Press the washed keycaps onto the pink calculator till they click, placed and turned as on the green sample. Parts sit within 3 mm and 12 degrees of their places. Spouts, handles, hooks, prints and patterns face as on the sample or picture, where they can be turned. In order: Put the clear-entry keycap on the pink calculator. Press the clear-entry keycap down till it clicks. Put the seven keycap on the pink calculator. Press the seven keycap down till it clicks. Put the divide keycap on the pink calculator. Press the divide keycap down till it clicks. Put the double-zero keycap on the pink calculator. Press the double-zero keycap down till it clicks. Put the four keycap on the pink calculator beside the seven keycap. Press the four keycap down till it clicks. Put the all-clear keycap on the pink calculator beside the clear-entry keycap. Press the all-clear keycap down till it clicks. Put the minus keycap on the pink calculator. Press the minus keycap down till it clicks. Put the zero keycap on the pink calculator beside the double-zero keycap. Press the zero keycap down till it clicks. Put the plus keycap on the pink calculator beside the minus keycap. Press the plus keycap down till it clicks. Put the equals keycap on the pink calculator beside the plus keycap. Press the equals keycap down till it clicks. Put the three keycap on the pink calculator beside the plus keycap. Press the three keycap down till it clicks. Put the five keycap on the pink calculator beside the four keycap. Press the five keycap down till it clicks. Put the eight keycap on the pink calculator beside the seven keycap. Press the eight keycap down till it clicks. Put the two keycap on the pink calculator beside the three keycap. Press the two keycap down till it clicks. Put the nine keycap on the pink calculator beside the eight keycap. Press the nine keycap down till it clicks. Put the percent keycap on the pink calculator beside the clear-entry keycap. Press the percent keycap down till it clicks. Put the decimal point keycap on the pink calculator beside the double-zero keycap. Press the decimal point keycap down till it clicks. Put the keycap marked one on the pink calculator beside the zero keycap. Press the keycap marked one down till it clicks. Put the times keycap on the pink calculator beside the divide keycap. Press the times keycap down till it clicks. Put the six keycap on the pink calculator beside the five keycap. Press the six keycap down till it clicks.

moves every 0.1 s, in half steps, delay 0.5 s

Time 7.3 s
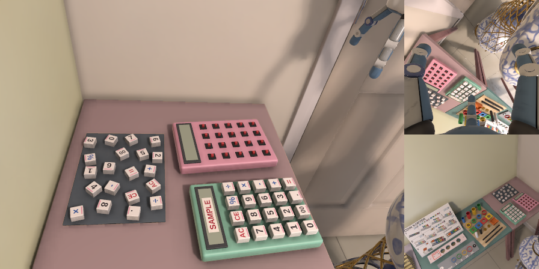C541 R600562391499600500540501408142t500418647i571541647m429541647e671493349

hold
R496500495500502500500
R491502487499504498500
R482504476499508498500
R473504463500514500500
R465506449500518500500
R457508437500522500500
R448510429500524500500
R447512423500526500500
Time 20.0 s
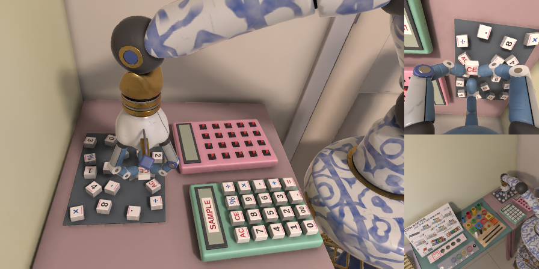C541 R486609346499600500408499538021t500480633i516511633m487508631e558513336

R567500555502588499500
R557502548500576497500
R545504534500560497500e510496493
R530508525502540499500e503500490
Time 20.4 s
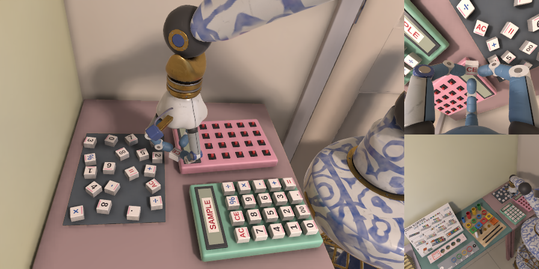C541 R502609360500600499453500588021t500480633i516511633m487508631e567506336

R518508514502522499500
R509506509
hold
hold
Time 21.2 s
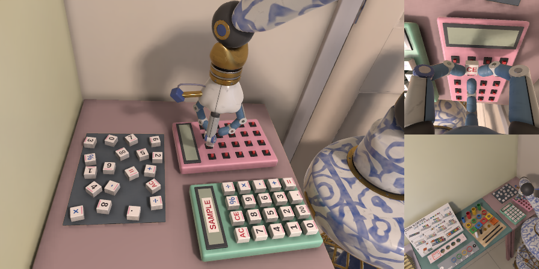C541 R519611374500600500528500596021t500480633i516511633m487508631e573501337

R500510500
R500506500
R500506500
hold
hold
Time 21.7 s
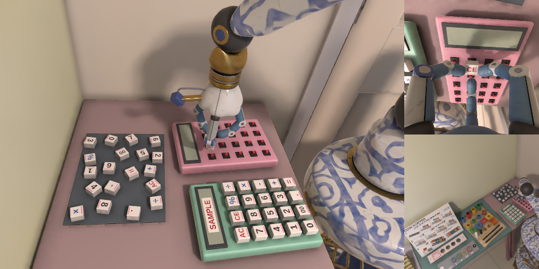C541 R519614374500600500526500596021t500480633i516511633m487508631e572502336

hold
Rt500501500i499498499
Rt500501500i499500500
Rt500499500i501501500m499501500
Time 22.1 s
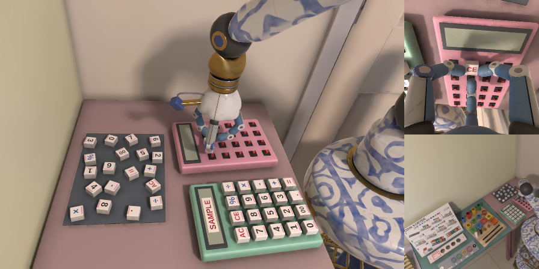C541 R519616374500600500526500597021t500480633i516511633m487508631e571503336

Rt500498500i502501500m498501500
Rt500497500
Rt500499500m496502501
hold
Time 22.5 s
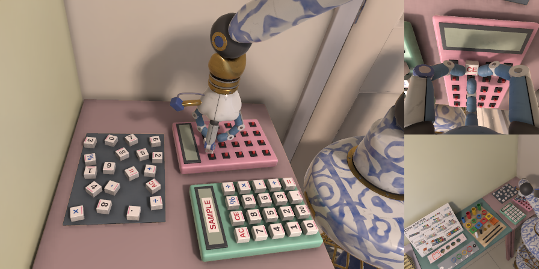C541 R519616374500600500526500597021t500480633i516511633m487508631e571503336

Ri501499499
R500496500m498501501
R500488500
R497488500t500506500i496497500m503498501
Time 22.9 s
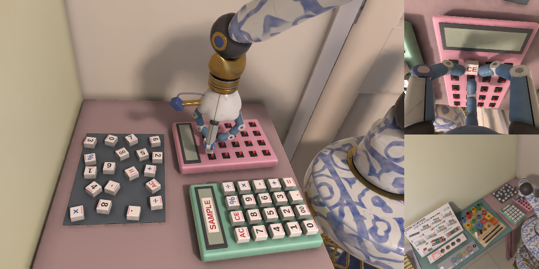C541 R519616374500600500526500597024t500478633i518512633m485509631e571503336

R488496497i495497500
R485500493m504498500
Rt500504500i496498500m505497500
R500500500t500504500i496498500
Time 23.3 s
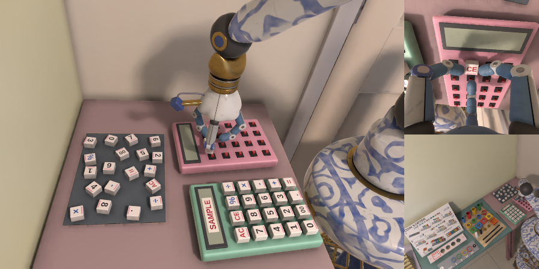C541 R519615374500600500526500597026t500478633i519511633m482510632e571503336

Rt500504500i496498500m504497500
R498500501t500505500i496497500m505497500
Rt500505500i496497500
Rt500505500i496497500m505498500
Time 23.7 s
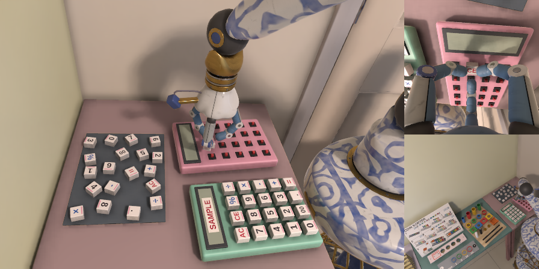C541 R517614373500600500526500597018t500484633i515508633m485509633e571503336

Rt500505500i495498500m505497500
Rt500504500i495498500
Rt500503498i497498498m503498498
R500502500t500505497i495497497m505497496
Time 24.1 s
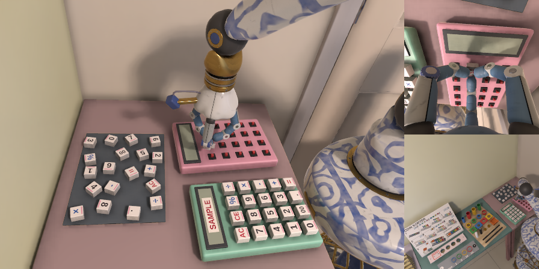C541 R516614373500600500526500597008t500488633i511506633m490506633e570503336

R500506500i495497496
R500508500
R500510500t500505497i494497496m506496496
R500514500t500508495i491495493m509494493
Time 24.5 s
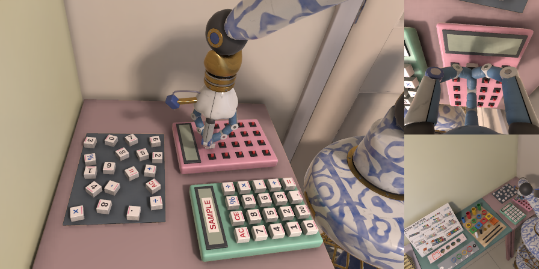C541 R516614373500600500526500597000t500493635i507504634m493504635e570503336

R500514500t500509494i489494492m511493491
R501514502
hold
hold
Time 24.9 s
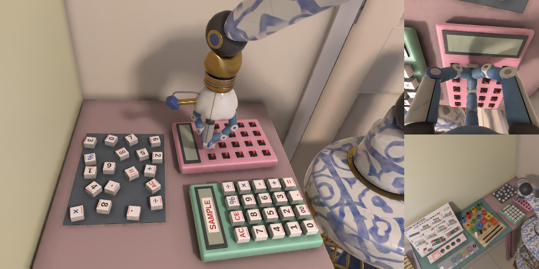C541 R516615373500600500526500597000t500493634i507504633m494505634e570503336

R490494503
R475478506500498500500i491494493
R443476509500488500500t500502497i496497496m505496495
R412488512500478500500t500491499i507503499m494502498
R395498515500474500500t500484500i514508500m486506500
R391500517500472500500t500484501i514508501
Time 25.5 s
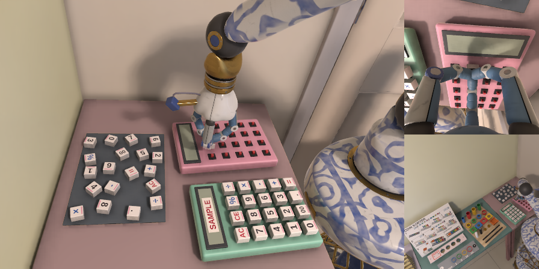C541 R516615373500600500526500597000t500494633i506504632m494505633e570504336

R396502516500472503500t500490500m490505501
R400506515500472503500m495503500
R421518513500472503500
R443530509500474503500
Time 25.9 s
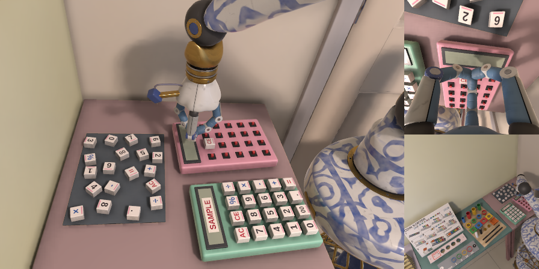C541 R505612375500600500518500598000t500492632i507504632m493505632e563508337

R466532505500480503500e474536509
R486526501500488503500
R497514500
R501504502500498500500
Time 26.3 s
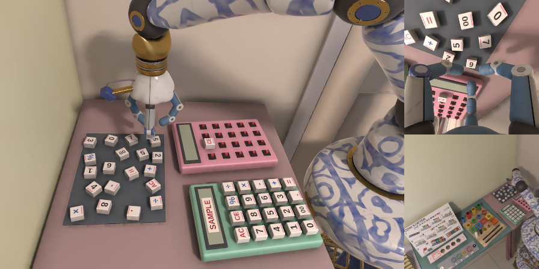C541 R482612378501600500497500600030t500476633i520511633m480511633e549520343

hold
hold
R502506499
R502512499
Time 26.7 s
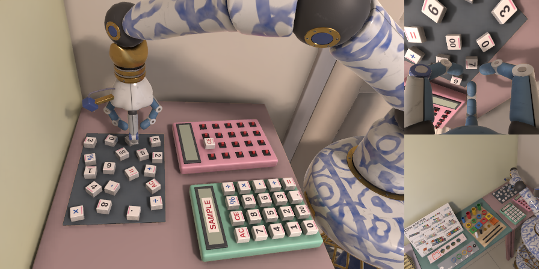C541 R473619379500600500482500598032t500476632i521512633m479512633e542528346

R500514500
R500512500
R500506500
R500502500
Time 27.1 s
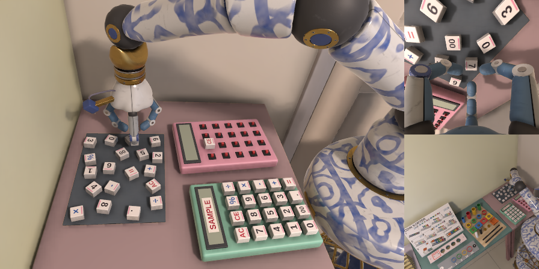C541 R473619379500600500481500598032t500476632i521512633m479512633e542529346

Rt500504500i497499500m502499500
Rt500506500i495497500m504497500
hold
Rt500504500i495497500m504497500
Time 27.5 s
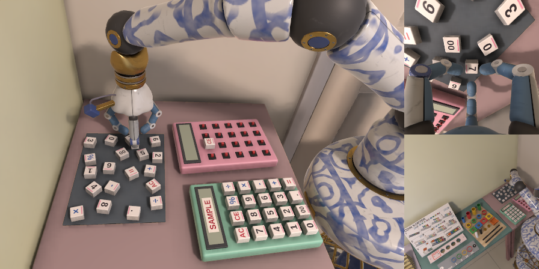C541 R473622379500600500481500598032t500476632i521512633m479512633e542530346

Rt500499499i498499498m501500499
Rt500500498i497498497m501500498
Rm501500499
Rt500503499i498497499m502499500
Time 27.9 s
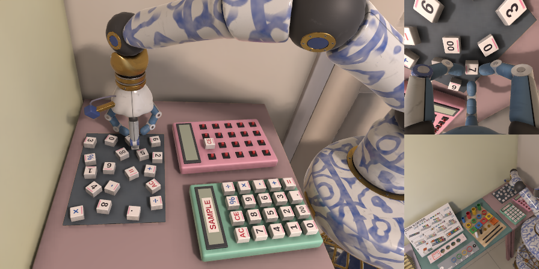C541 R473622379500600500481500598027t500479632i519511633m481511633e542530346

hold
hold
hold
R500496500
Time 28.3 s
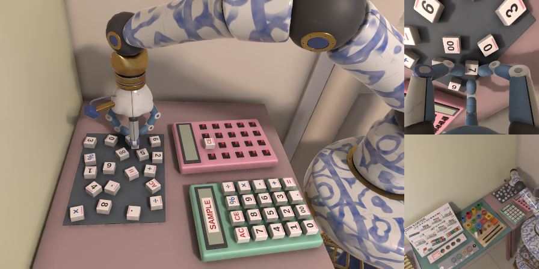C541 R473622379500600500481500598023t500479633i517510633m484509632e542530346

R500490500
R500470500
R507454500500498500500
R529446496500484500500
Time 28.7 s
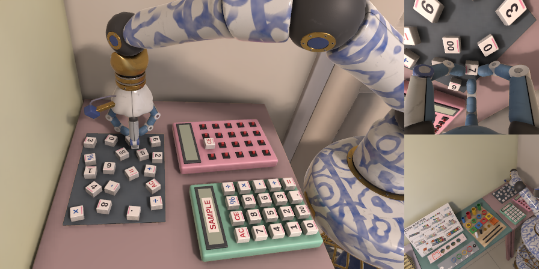C541 R473622379500600500481500598022t500480633i517511633m485508632e542530346

R556448489500468500500
R583468482500452500500
R602490478499440498500
R610500478499434498500
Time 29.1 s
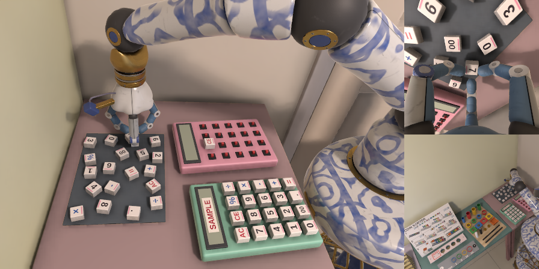C541 R473619379500600500481500598021t500480633i517511633m486508632e542528346

R610500478499434498500
R608500476500434497500
R602500478500434497500
R588502481500442497500
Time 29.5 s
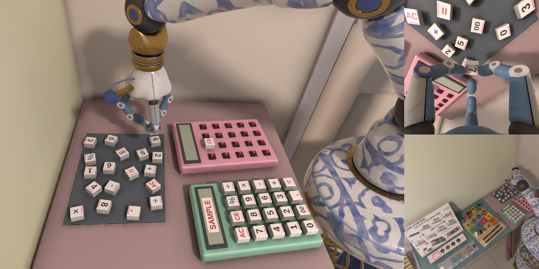C541 R485609377499600500460499591021t500480633i517511633m486508632e553515344

R569504487500454497500
R547508490500470497500
R530510493499484498500
R515506497
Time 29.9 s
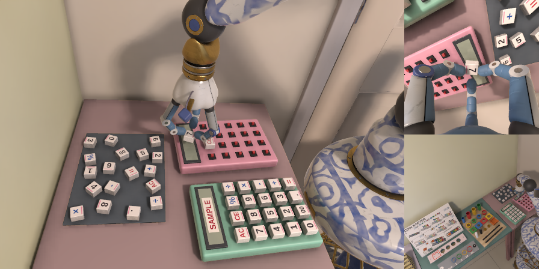C541 R508609372499600500421499561021t500480633i517511633m486508632e571500346

hold
hold
hold
R500510500500498500500
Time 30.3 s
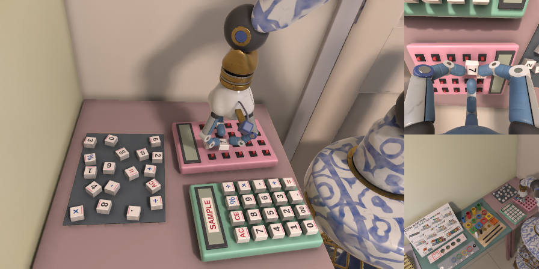C541 R524610369499600500405499530021t500480633i517511633m486508632e582494350

R500520500500496500500
R500518500
R500510500
R500506500
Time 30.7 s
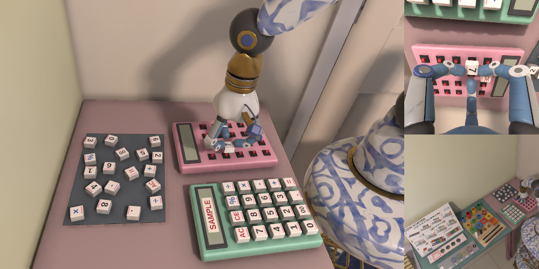C541 R526611369500600500404500528021t500480633i517511633m486508632e583493351

R500504500
R500502500
hold
hold
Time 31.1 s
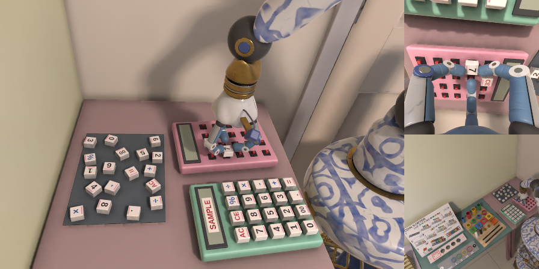C541 R526614369500600500403500526021t500480633i517511633m486508632e581494350

Rt500501500i499498499
Rt500499500i499500500
Ri501501500m499501500
Rt500498500i502501500m498501500
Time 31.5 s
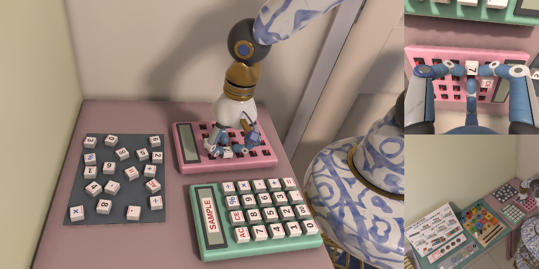C541 R525615369500600500403500526021t500480633i517511633m486508632e580495350

Ri503501500m496502500
hold
Rm497502501
Ri500499499
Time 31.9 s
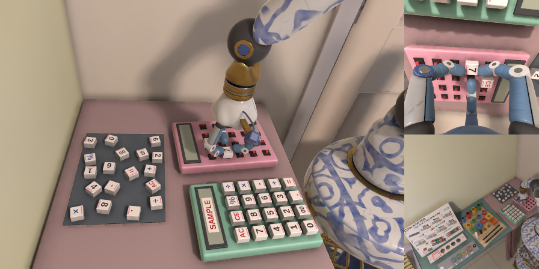C541 R525615369500600500403500526022t500480633i517511633m486508632e580495350

R500498500
R500492500
R500490497t500506500i496497500m504498500
R502496489e505500489
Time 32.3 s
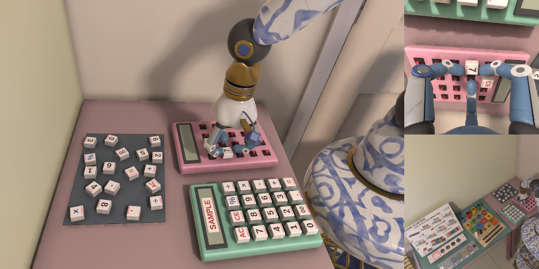C541 R526615369500600500403500526027t500478633i519512633m482510632e580495350

R502500486i496497500m504497500
Rt500504500i495498500m504497500
Rt500504500i495498500m504497500
Rt500504500i496498500m504498500
Rt500501498i497498498m503498498
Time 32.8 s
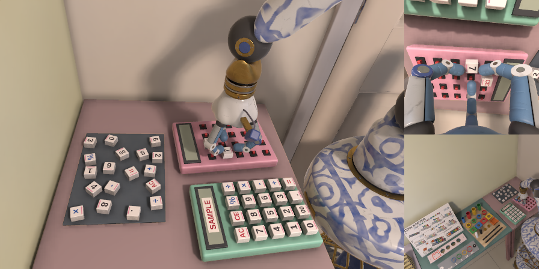C541 R526614368500600500403500526026t500479633i518511633m482511633e581494350

Rt500502500i498499500m502499500
R500500500t500504500i496497500m504498500
hold
Rt500505500i496497500m504498500
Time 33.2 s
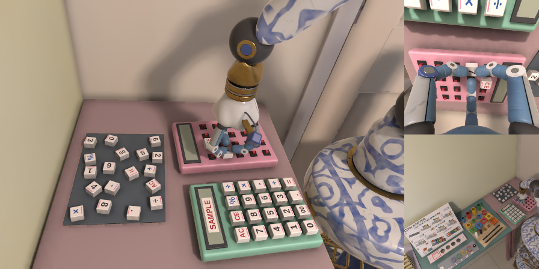C541 R526614367500600500403500526013t500486633i513508633m487507633e582494349

Rt500505500i495498500m504498500
R500502500t500503500i498499500m502499500
R500506500t500503498i496498497m504498497
R500508500t500503497i495497496m505497497
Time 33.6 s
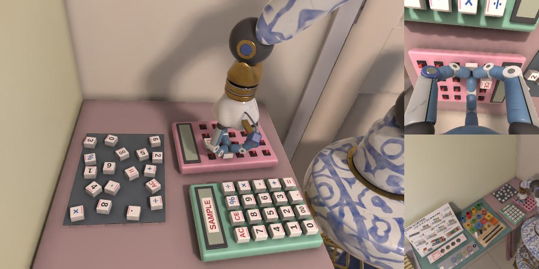C541 R526614367500600500403500526004t500490633i509505633m491505633e582494349

R500508500
R500510500t500506497i492495495m507496495
R502514499t500508495i489494492m510494492
hold
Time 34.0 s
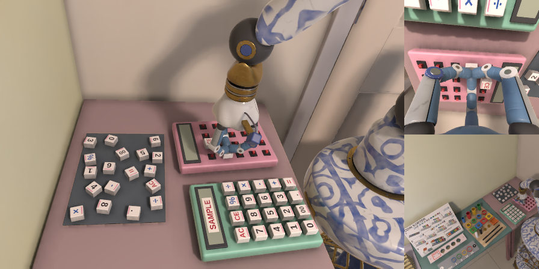C541 R526614367500600500403500526000t500493634i507504634m493504634e581494349

hold
R495492496
R486476488502496499500m509495494
R465476466500486500500t500501497i496497496m504498496
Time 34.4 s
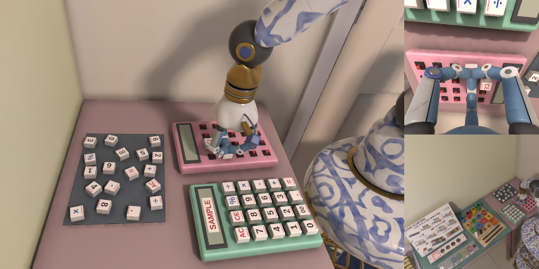C541 R526615367500600500404500526000t500493633i507504633m493504633e581495349

R444488447500470500500t500490501i507504499m493504500
R432498436500454500500t500484501i514508501m486508501
R429500433500444500500t500485502i514508501
R430500434500438500500t500491500
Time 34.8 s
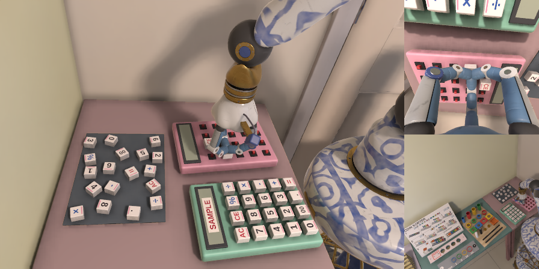C541 R525614366500600500403500526000t500494632i506504632m494504632e581495349

R430500434498438501500
R433502435498438501500m498501500
R437508440498438501500
R448520451498446501500
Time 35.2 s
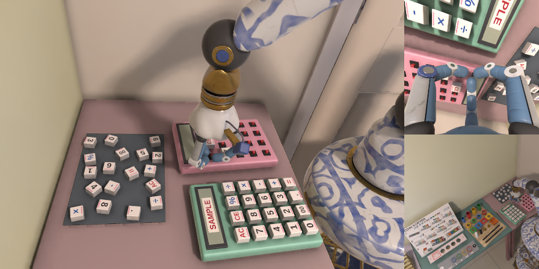C541 R513612354500600500400500500017t500482633i514508632m486508632e577497345

R464530467498458501500
R483530483498474501500
R494524495498486501500
R499512498
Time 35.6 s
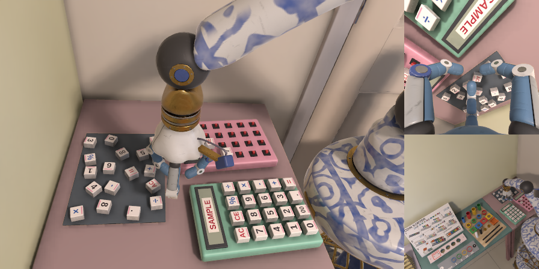C541 R498612339501600501411501454031t500476633i521512633m480511633e567504340

hold
hold
R501506502
R500512500
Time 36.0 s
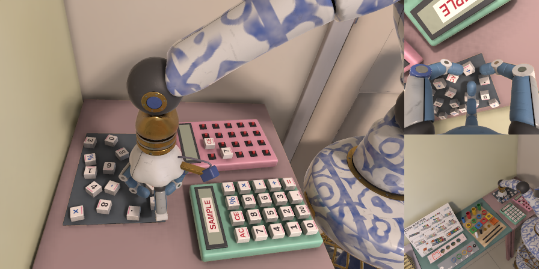C541 R492618333501600500427501431031t500476633i521512633m480512633e560511338

R500514500
R500512500
R500508500
hold
hold
